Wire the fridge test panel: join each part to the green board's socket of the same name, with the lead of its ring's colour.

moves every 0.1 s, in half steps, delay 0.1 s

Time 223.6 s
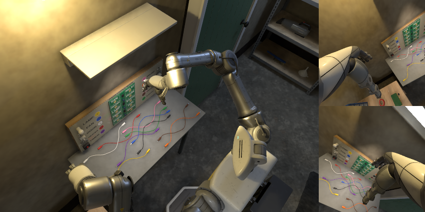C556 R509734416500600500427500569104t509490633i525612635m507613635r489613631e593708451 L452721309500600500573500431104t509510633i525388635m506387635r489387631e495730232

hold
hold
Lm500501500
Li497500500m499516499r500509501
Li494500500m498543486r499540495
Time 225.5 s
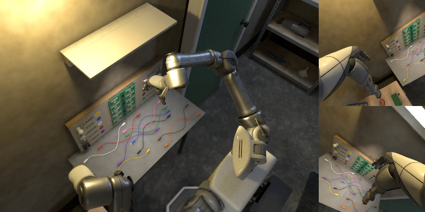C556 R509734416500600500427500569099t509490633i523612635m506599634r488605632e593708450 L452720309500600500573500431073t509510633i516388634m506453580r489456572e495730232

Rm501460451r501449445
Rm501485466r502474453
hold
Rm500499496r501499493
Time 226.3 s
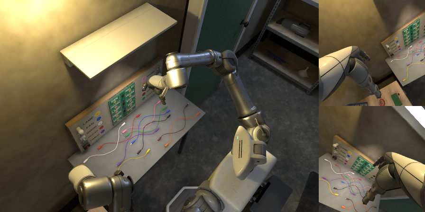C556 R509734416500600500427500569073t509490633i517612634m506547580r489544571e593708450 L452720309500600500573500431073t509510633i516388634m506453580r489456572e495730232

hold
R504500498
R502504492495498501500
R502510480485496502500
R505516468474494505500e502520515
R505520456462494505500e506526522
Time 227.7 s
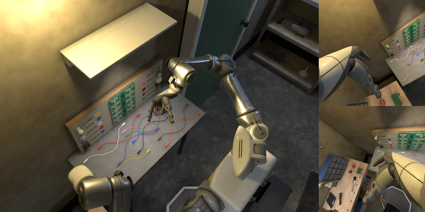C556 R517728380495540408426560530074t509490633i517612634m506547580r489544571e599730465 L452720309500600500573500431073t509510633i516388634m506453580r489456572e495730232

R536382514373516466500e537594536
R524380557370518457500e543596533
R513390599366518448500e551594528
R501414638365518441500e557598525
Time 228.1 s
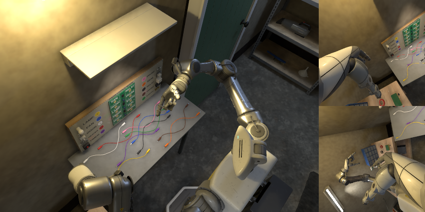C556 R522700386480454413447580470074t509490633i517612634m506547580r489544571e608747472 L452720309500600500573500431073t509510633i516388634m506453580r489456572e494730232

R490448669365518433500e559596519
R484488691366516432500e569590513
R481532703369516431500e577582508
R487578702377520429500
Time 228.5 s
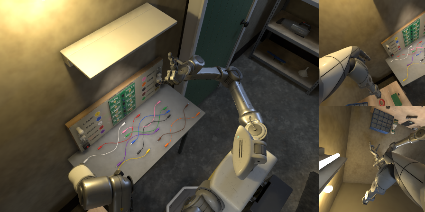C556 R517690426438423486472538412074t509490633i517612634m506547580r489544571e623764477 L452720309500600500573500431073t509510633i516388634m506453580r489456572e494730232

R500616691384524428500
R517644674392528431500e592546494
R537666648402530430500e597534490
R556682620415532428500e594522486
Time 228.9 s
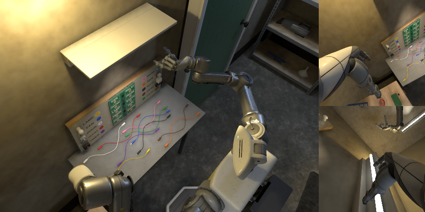C556 R516719468413479545459478411074t509490633i517612634m506547580r489544571e643775477 L452720309500600500573500431073t509510633i516388634m506453580r489456572e495730232

R574688591426532428500e589512483
R588684564437530430500e580498483
R597672540448526431500e576488482
R601654518457522435500e559484484
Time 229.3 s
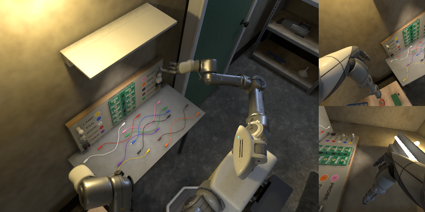C556 R533762487432548556427468439074t509490633i517612634m506547580r489544571e663778474 L452720309500600500573500431073t509510633i516388634m506453580r489456572e494730232

R600632504463518441500e549484485
R594608495471514448500e540484487
R583584489476510455500e527484490
R571564487480506463500e520484493
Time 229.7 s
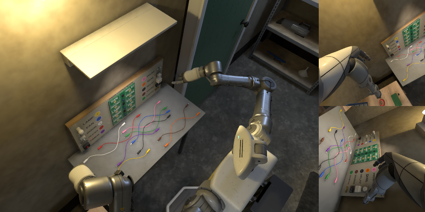C556 R555790487465582546412488455074t509490633i517612634m506547580r489544571e676776470 L452720309500600500573500431073t509510633i516388634m506453580r489456572e494730232

R554544488487504471500e512492496
R536526491492504481500
R517512494496502491500
R507504497498500496500
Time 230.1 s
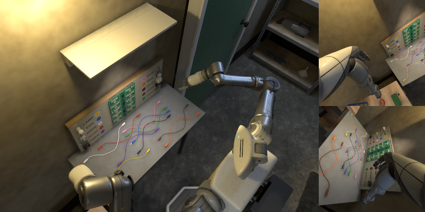C556 R565799485481590539409500458074t509490633i517612634m506547580r489544571e680773468 L452720309500600500573500431073t509510633i516388634m506453580r489456572e494730232

R503498499
hold
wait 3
R504496498
hold
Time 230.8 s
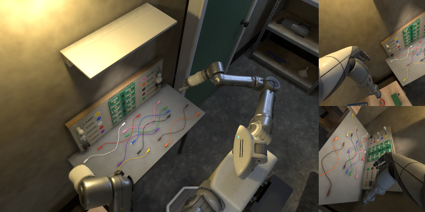C556 R565799484482591538409500458074t509490633i517612634m506547580r489544571e680773468 L452720309500600500573500431073t509510633i516388634m506453580r489456572e494730232

hold
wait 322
R500508500505500503500t501505501i500491502 L502534520497510512500t501495501i500508502
R497516501513502505500t501509501i499487502 L502570543496520523500t501491501i500512502
R495520501515502506500t502511500i500486501 L499586553494524526500t502489501i500514501
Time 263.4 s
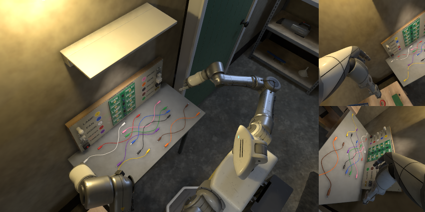C556 R566800484482590540409500458071t509491633i517610634m506547580r489544571e681773468 L452723311496600499571502429072t509509633i516390635m506453580r489456572e493733232

R493518500515500506500t502510500i500488500 L500586551494526526500t502490500i500511500e486554496
R495518501515500506500t502509500i500490500 L502586550494526526500t501491500i500509500
R496518500515502506500t502510500i500490500 L502586550494524526500t502491500i500509500
R497518501515502506500t502511500i500490500 L501584549495524527500t502490500i500510500
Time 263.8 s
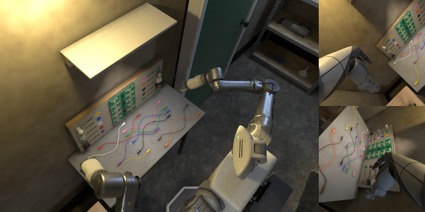C556 R563804486478584549409501459050t511504634i516593636m506547580r489544571e682779467 L451742322476597496555510417050t511496634i516406636m506453580r489456572e489745231

R496520500515502506500t502511500i500489500 L501586549495526527500t502490500i500509500
R495520501515500506500t502510500i500489500 L500588551494526526500t501491500i500510500
R495518501515500506500t502509500i500489500 L498586550494526526500t501491500i500510500
R496520502515502506500t501508500i500489500 L499586548495526527500t501492500
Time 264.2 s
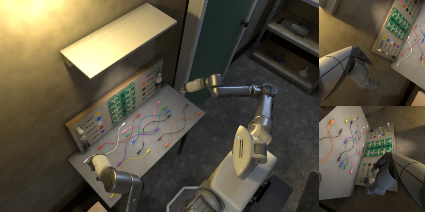C556 R562808486475577558408501460030t513517634i517580636m506547580r489544571e682786465 L450760334457590497536515408032t513484634i516418636m506453580r489456572e488753231

R495520501514502508500t501507500i499494499 L499588548495526527500t501492500i500507500
R495520501515502506500t502508500i500495499 L499588548495524527500t501492500i500506499e482542515
R495518501516502508500t500499500 L497588547495524527500t500496499i500508498r500500499e474572524
R495518501515500506500t500510497i502486496m500500498r500500498 L496588549495526527500t501481495i503523493m500500498r500500497e474594531
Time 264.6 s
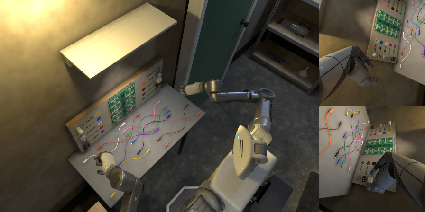C556 R560812487472569567408500461016t515527634i516570635m507547580r489544571e682795462 L448779345439579503516515402018t514474634i516427636m506453580r489456572e486758232

R495520501515500506500t500500501i500501500m500501500r500499500 L496588549494526526500t500499500i499500500m500500501r500501500e479606534
R495520501515502506500t500503501i499502501r500500501 L498588550494526526500t500499500i500498501m500500501r500500501
R495518501515502506500t500500501r500500501 L499586548494526526500t499506502i498488503
R495518501515502506500t501511497i501492498m500500499r500500499 L500586547494524526500
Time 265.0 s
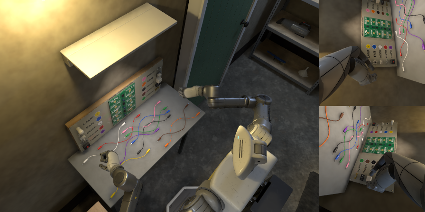C556 R559816488470560574408500462011t515530634i517567634m507547580r489543571e681805459 L447798356426566512494511401007t516467633i517435634m507453580r489457571e482780239

R496518502512502507500t503528490i505474490m500500497r500500497 L498582546495524525500
R496520500506504506500t500503500i500498500m500499500r500501500 L500574547496520523500
R494518499500506504500t500507498i500495498m500500499r500501499 L504564544496514519500
R492516498490508506500t498489504i497513504m500500502r500500502 L508550545497508512500
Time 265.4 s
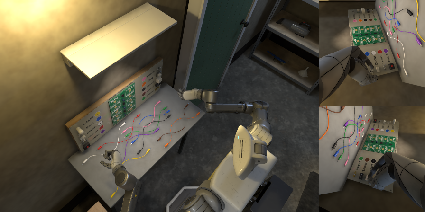C556 R557820489468553579407499464000t518543631i521556632m507547578r489543570e679814454 L446815367418552522476503403012t515469634i516430635m507453581r489456572e483799246

R493514496483510506500i497510502 L510536541499502506500
R494512494475512506500i498510503 L516526540499496502500
R494512494468512507500 L519518539500494500500
R494510494466514506500t500499500 L520514540500492500500
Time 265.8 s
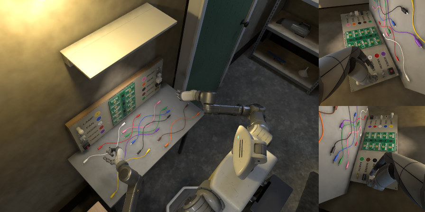C556 R555824488472561574405491471008t516534635i517567635m507547580r489543571e676819452 L448824377415547523474500404012t515469634i516430635m507453581r489456572e484811256

R494510494465514505500 L519514539500492500500
R491512495465514505500 L519516539501492498500
R491512495466514506500 L518516541501492498500
R494512494467514504500 L519518539500492500500
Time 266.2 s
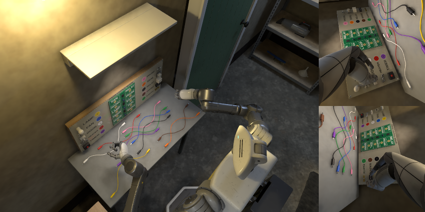C556 R554828487476578559403482485009t516533635i517568636m507547580r489543571e671821452 L451828386414548518480500402012t515469634i516430635m507453581r489456572e485820268

R494512494467514504500 L519514539500492500500
R493512496466514506500 L519514539500492500500
R493514496466514506500 L519514539501492498500
R494514494466512506500 L519516539501494498500
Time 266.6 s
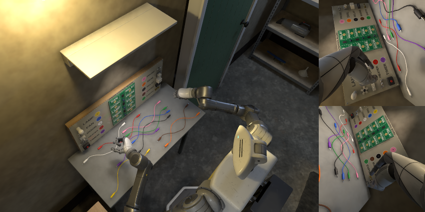C556 R552832485479589540403476501009t516533635i517568636m507547580r489543571e667824452 L455832395413548512486500401012t515469634i516430635m507453581r489456572e487827281

R494514494466514506500 L519516539500494500500
R494514494466514506500 L519516539500492500500
R493514496466514506500 L519516539500492500500
R493514496467514504500 L517514538500492500500
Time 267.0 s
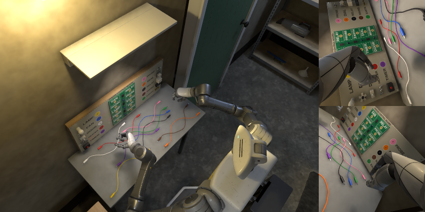C556 R550836484478596518405475517009t516533635i517568636m507547580r489543571e664826451 L459836404413549508492500400012t515469634i516430635m507453581r489456572e490832292

R494514494467514504500 L517516538501492498500
R496514495466514506500 L517518538501492498500
R494516494466514506500 L517516538500492500500
R493516496466514506500 L519514539500492500500
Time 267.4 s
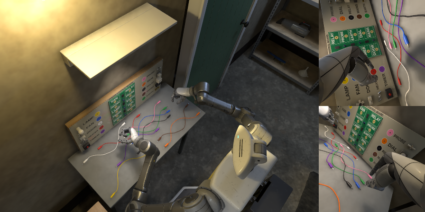C556 R549840482475597495408478533009t516533635i517568636m507547580r489543571e662829449 L462840412413550502498500400012t515469634i516430635m507453581r489456572e495836304

R493518496466514506500 L519516539501492498500
R494518494467514504500 L517516538501492498500e517500550
R496516495467514504500 L517516538500494500500
R495516492466512506500 L517516538500494500500
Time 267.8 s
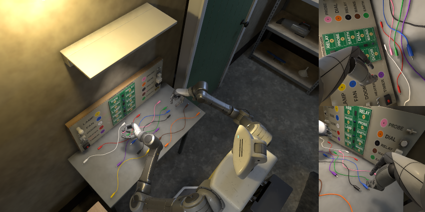C556 R547844481470592474413485548009t516533635i517568636m507547580r489543571e659832447 L466844421414550496504500400012t515469634i516430635m507453581r489456572e500837315

R495516492469512505500 L516514535500492500500
R498510496482508503500 L511508521
R499502497
hold
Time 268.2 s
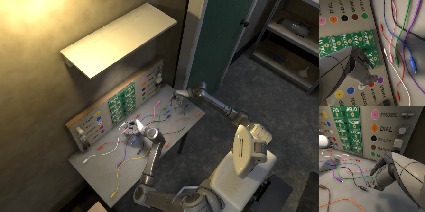C556 R546847480464583458418494557009t516533635i517568636m507547580r489543571e657835444 L469847429414550492509500400012t515469634i516430635m507453581r489456572e504838324

hold
hold
hold
L499496497
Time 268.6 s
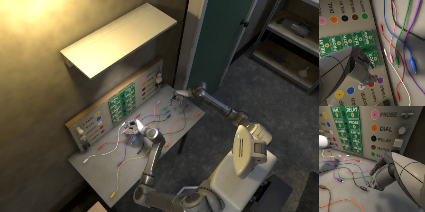C556 R546847479464583458418493557009t516533635i517568636m507547580r489543571e657835444 L469847428414550492509500400012t515469634i516430635m507453581r489456572e504838324

hold
hold
hold
R499506495486506501500 L506506513501496498500
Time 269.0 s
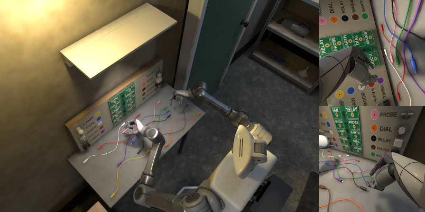C556 R546847480464583458418493557009t516533635i517568636m507547580r489543571e657835444 L469847428414550492509500400012t515469634i516430635m507453581r489456572e504837324

R497514493473512502500 L513512529501494498500
R498512496480508502500 L512508523500496500500
hold
hold
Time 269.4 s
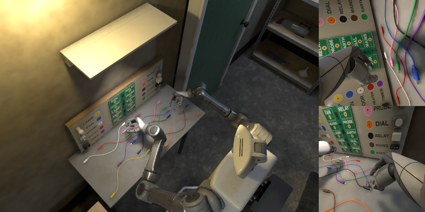C556 R545849479461577449421500562009t516533635i517568636m507547580r489543571e657836443 L471849433414550490512500401012t515469634i516430635m507453581r489456572e506837329

hold
hold
hold
R498498499
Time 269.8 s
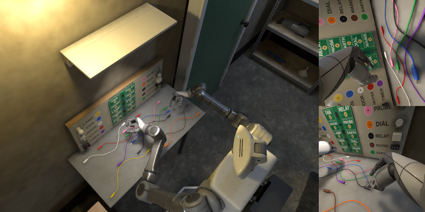C556 R545849478461577449421500562009t516533635i517568636m507547580r489543571e656836443 L471849433414550490512500401012t515469634i516430635m507453581r489456572e506837329

hold
hold
hold
R500498496 L498530496
L496562495
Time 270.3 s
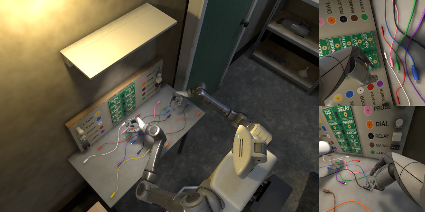C556 R545849479461577449421500562009t516533635i517568636m507547580r489543571e656836443 L471849433414550490512500401012t515469634i516430635m507453581r489456572e506837329

L496572495
L496568495500502500500e507508492
L499558495
L499546495
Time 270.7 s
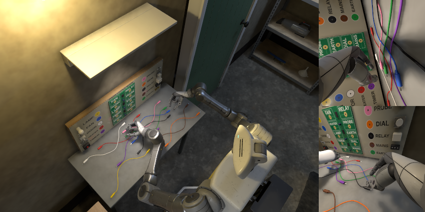C556 R545849479461577449421500562009t516533635i517568636m507547580r489543571e656836443 L470863433414550490512500401012t515469634i516430635m507453581r489456572e509840327

L499532497
L499520497
L501512498501500498500
L499508497
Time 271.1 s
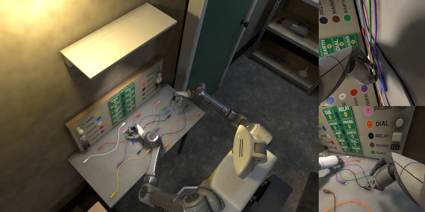C556 R545849479461577449421500562009t516533635i517568636m507547580r489543571e656836443 L470871432414550490511500401012t515469634i516430635m507453581r489456572e510841326

hold
hold
L499502497t500499500
Lt501495500i501503500
hold
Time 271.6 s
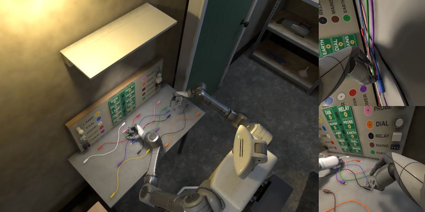C556 R545849478461577449421500562009t516533635i517568636m507547580r489543571e656836443 L470872432414551490511500401012t515469634i516430635m507453581r489456572e511842326

hold
Lt501495500i500504500
Lt501495500
Lt501494500i500505500
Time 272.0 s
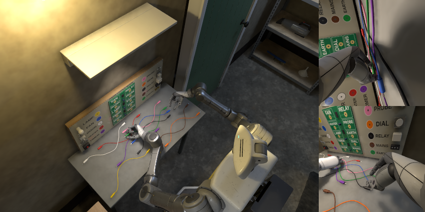C556 R545849478461577449421500562009t516533635i517568636m507547580r489543571e656836443 L470872432414551490511500401009t516467635i516431635m507453580r489456572e511842326

Lt501493500i501506500
Lt502492499i501506500
Lt502491499i501507500
Lt501492498i501506499
